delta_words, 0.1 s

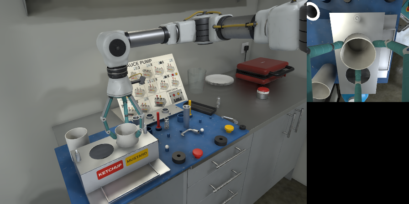R -116 384 573, 0 100 0, 5 0 -100, 71, tips 0 -42 199, 38 22 199, -35 21 199. Base. Camera 525, -2 43 90, 100 6 0

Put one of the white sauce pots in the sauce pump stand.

R down 16 away 1 tipaway 0 close 15t500520497i475482494m524486494
